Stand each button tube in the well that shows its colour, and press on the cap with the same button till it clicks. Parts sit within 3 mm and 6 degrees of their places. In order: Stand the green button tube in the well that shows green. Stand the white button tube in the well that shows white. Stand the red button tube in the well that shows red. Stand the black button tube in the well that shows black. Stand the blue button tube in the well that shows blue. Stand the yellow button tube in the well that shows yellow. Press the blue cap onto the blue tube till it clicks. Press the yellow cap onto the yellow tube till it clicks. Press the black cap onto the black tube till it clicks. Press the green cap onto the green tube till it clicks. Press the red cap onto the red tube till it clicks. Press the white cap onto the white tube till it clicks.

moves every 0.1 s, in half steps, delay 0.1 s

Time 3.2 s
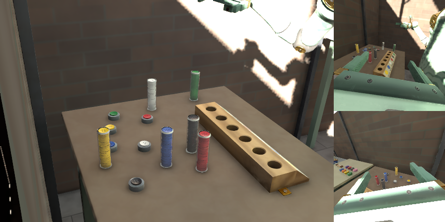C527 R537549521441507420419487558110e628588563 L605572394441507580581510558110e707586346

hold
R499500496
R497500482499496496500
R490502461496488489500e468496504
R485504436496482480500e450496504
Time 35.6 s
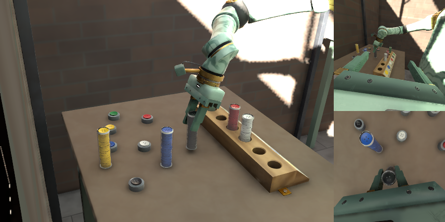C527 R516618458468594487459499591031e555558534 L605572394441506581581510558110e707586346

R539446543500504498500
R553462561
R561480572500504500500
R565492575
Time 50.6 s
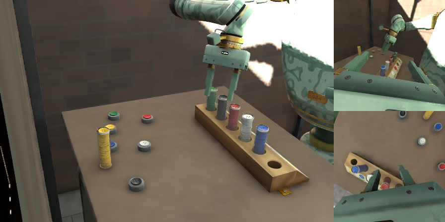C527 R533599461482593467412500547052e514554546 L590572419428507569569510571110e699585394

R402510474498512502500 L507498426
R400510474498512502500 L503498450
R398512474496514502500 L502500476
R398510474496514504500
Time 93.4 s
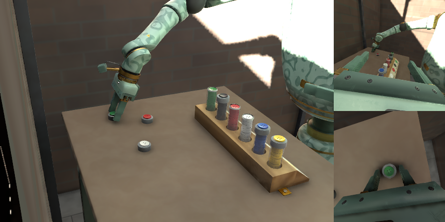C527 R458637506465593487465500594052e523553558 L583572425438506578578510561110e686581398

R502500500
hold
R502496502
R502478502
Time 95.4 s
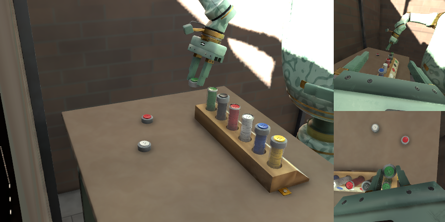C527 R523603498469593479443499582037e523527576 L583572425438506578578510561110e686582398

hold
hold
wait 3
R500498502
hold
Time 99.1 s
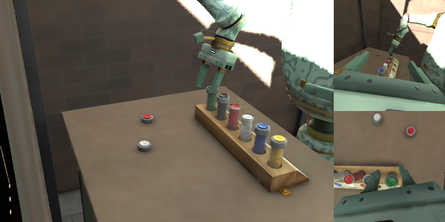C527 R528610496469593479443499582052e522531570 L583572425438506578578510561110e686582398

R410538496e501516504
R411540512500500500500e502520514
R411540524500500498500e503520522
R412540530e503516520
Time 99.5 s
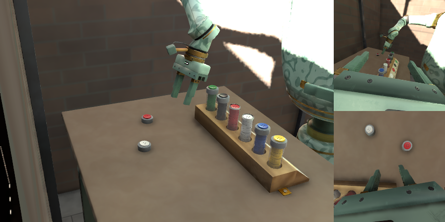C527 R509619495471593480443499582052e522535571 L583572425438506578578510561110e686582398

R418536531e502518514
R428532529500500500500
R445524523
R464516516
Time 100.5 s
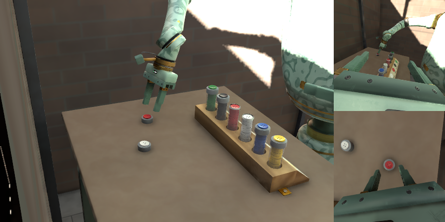C527 R488628503471594480442500582052e522540574 L583572425438506578578510561110e686582398

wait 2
R497514496
R491530493502500500500
R491536491
R491532491
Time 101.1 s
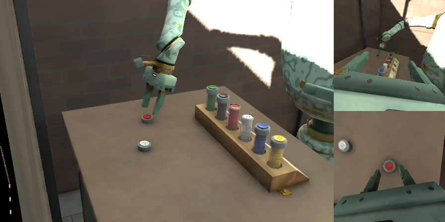C527 R487631502472594481442499582052e522542572 L583572425438506578578510561110e686582398

R493524495
R495516497
hold
hold
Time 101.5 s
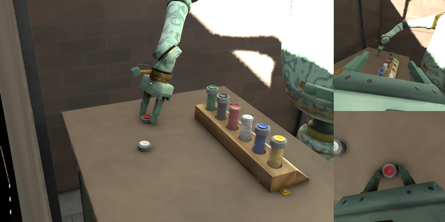C527 R485637501472594481442499582052e522546569 L583572425438506578578510561110e686582398

R500498500500500500474
hold
hold
hold
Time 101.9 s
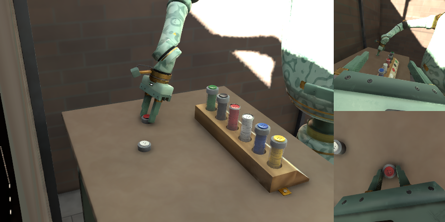C527 R485637501472594481442499582037e522546568 L583572425438506578578510561110e686582398

R502496500
R502480500
R506460497
R526446486
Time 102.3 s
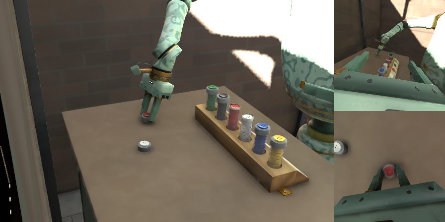C527 R485634501472594481442499582037e522545569 L583572425438506578578510561110e686582398

R548442472
R565448460500500500500e498466484
R576456452e496470474
R581458449e496474462
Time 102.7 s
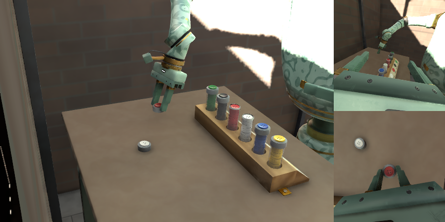C527 R496623494471594481442499582037e521538569 L583572424438506578578510561110e686582398

R581462449500498500500
R579460449
R580460451
R579460449
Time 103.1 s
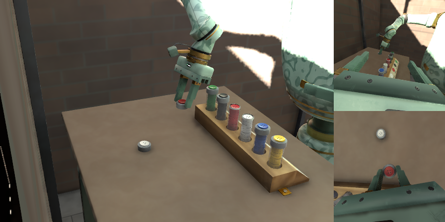C527 R514614483471594480442499581037e521533560 L583572425438506578578510561110e686582398

R579460449
R576464454
R567468459500498498500e511476442
R550476468e509480456
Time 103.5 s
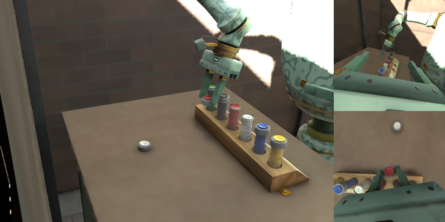C527 R531606472471594480442499581037e522529547 L583572424438506578578510561110e686582398

R533484479
R517490491
hold
hold
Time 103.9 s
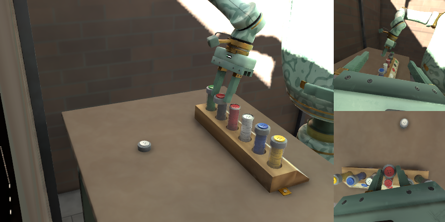C527 R537603468472594480441500581037e523526540 L583572424438506578578510561110e686582398

hold
hold
R500500500
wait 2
R521500507
R542500512
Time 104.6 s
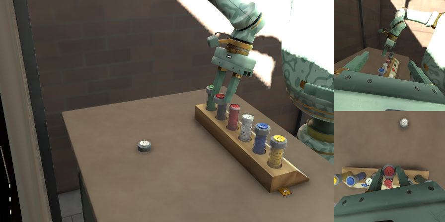C527 R537603468472594480441500581037e523526540 L583572424438506578578510561110e686582398

R551504514
R549512515
R532520509
R513522504
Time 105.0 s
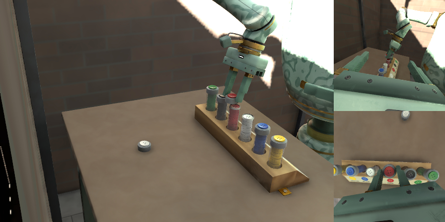C527 R547604471472594480441500581037e524527538 L583572424438506578578510561110e686582398

R502522502
R502522500
R502520500
R500520500
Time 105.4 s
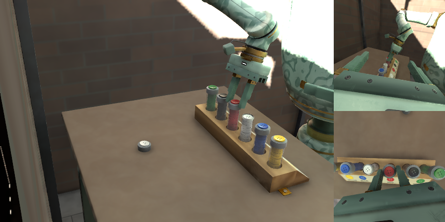C527 R548609471472594480441500581037e524530536 L583572425438506578578510561110e686582398

R500520500
R500526502
R500526502
hold
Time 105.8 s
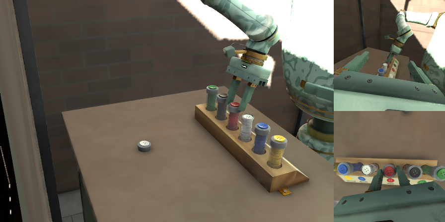C527 R548611471471593479441500581037e524531536 L583572425438506578578510561110e686582398

hold
R500512502
R500504502504500497515
hold
R502502500
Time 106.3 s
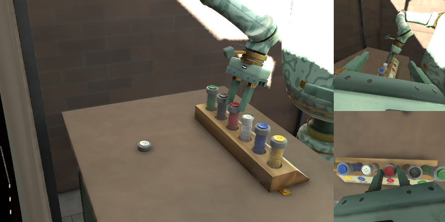C527 R548611471471594480441499581042e524532536 L583572424438506578578510561110e686582398

hold
R500494500
R496480501
R488466500
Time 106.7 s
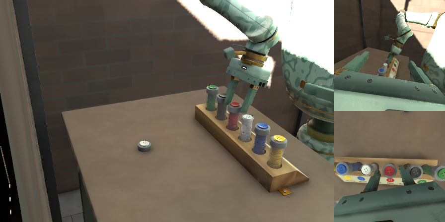C527 R549611471472594480441499581052e524532535 L583572424438506578578510561110e686582398

R463470498498498500500
R436484494
R414502493500498500500
R404518493500496502500e493508531
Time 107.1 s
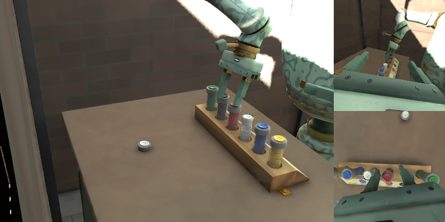C527 R541606470472594479441500580052e523528541 L583572425438506578578510561110e686582398

R403526491498496502500e495514521
R403526491498496502500
R404528493498496502500
R401528491
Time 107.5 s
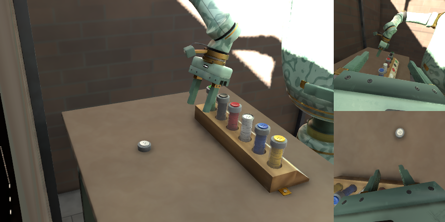C527 R519611468472593479438499579052e522531546 L583572425438506578578510561110e686582398

R403532491498496502500
R409538488498496502500
R421546486498496502500
R435550486
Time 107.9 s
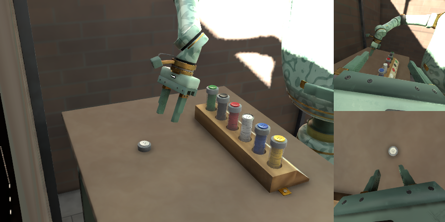C527 R498618466472593477436499577052e522538545 L583572425438506578578510561110e686582398

R458542488
R478532491
R493518493
hold
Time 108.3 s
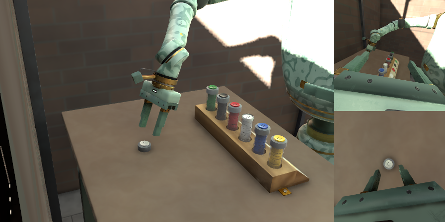C527 R488627464472593477435499576052e524547540 L583572424438506578578510561110e686582398

hold
hold
hold
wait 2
R495516497
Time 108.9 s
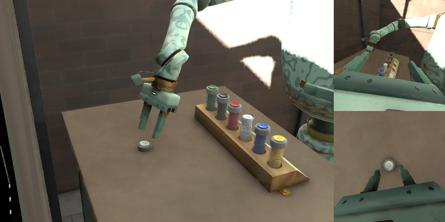C527 R488628463471593477435499576052e524547539 L583572424438506578578510561110e686582398

R491530493
R491534491
R491532491
R493524493
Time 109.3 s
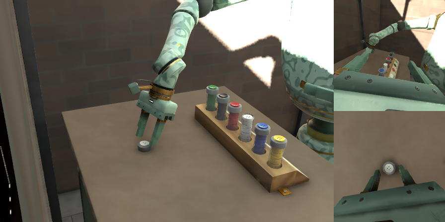C527 R486634462471593477435499576052e526551536 L583572424438506578578510561110e686582398

R495516497
R498506498498498502500
hold
R500500502500500500500
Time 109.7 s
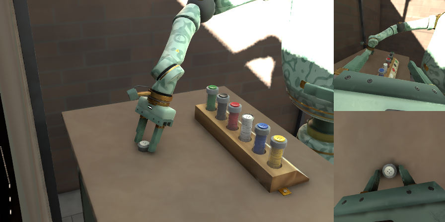C527 R485637461471593476435499576052e528555534 L583572424438506578578510561110e686582398

R500500502500500500474
hold
R500498500
hold
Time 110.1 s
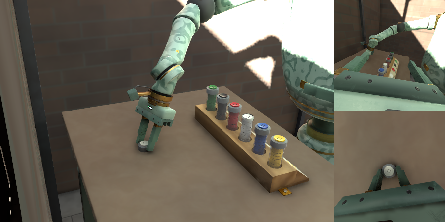C527 R485638461471593476435499576037e528555534 L583572424438506578578510561110e686582398

R500494500
R502480500
R508462501
R530446495500496500500
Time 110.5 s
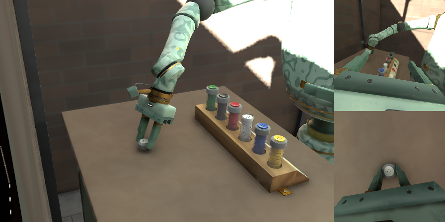C527 R485635461471592476435499576037e527554534 L583572424438506578578510561110e686582398

R555440490500490498500
R577446486502488498500
R588454482502486500500
R594458481500486500500e497460496
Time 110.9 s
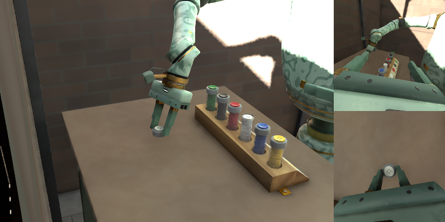C527 R498623458473593474430499571037e524544538 L583572425438506578578510561110e686582398

R594460481500486498500e499462494
R596460481500486498500e502466488
R596462481500486500500
R594460481500486500500
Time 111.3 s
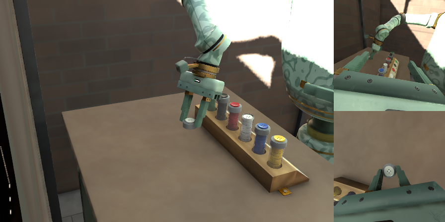C527 R518614454475592471422499563037e524536537 L583572425438506578578510561110e686582398

R594462481502486498500
R586462483502486498500
R578466484500488500500
R559476489500492500500
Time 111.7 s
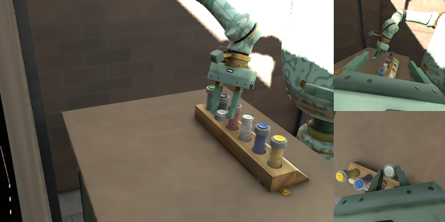C527 R538606450479593469416499555037e526530532 L583572424438506578578510561110e686582398

R539484492
R520490497500498498500
hold
hold
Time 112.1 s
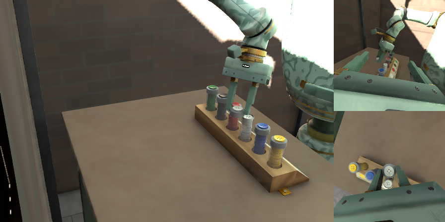C527 R545603449480593468415500552037e527528528 L583572424438506578578510561110e686582398

hold
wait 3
R518500513
R535500527
R542506534
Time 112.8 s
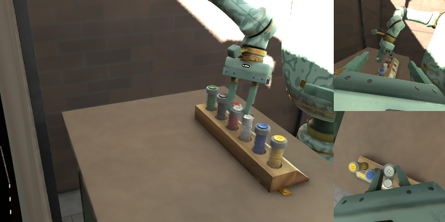C527 R547603450480593468415500552037e527528529 L583572424438506578578510561110e686582398

R542514534
R528518522
R511522508
R502524502
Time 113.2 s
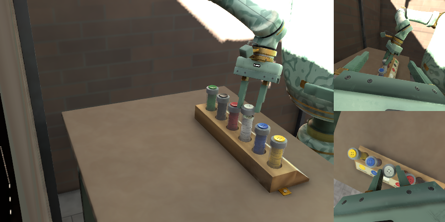C527 R554606456480593468415500552037e527528529 L583572425438506578578510561110e686582398

R500522500
R500520500
R500520500
R500520500e501506496
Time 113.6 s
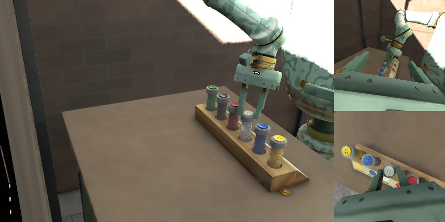C527 R555611456480593468415500552037e527532529 L583572424438506578578510561110e686582398

R500524502
R498524500502500500500
hold
hold
